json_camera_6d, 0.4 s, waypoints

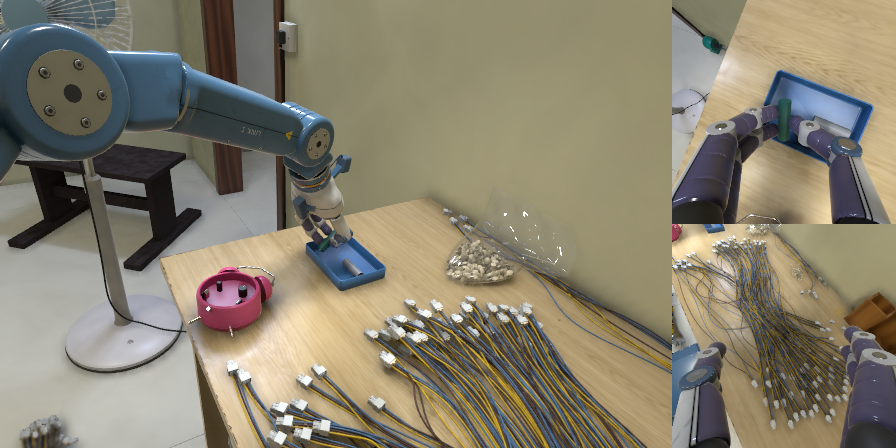R 331 235 10, 11 24 96, 99 -9 -9, 126, tips 0 -75 146, 12 74 147, -12 74 147. L -13 22 804, 15 61 78, 75 44 -49, 9, tips 0 14 145, 12 -13 146, -12 -13 147. Camera 458, 5 -87 -48
{"right": {"position": [0.331, 0.235, 0.010], "rotation": [-0.067, -0.965, 0.253, 0.992, -0.092, -0.090], "gripper": 0.126, "thumb": [0.000, -0.075, 0.146], "index": [0.012, 0.074, 0.147], "middle": [-0.012, 0.074, 0.147]}, "left": {"position": [-0.013, 0.022, 0.804], "rotation": [0.643, -0.661, 0.387, 0.750, 0.444, -0.490], "gripper": 0.009, "thumb": [0.000, 0.014, 0.145], "index": [0.012, -0.013, 0.146], "middle": [-0.012, -0.013, 0.147]}}

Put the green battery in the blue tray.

{"right": {"position": [0.330, 0.235, 0.010], "rotation": [-0.068, -0.965, 0.252, 0.992, -0.093, -0.090], "gripper": 0.126, "thumb": [0.000, -0.075, 0.146], "index": [0.012, 0.074, 0.147], "middle": [-0.012, 0.074, 0.147]}, "left": {"position": [-0.016, 0.036, 0.810], "rotation": [0.691, -0.622, 0.370, 0.709, 0.481, -0.516], "gripper": 0.000, "thumb": [0.000, 0.010, 0.144], "index": [0.012, -0.009, 0.145], "middle": [-0.012, -0.009, 0.145]}}
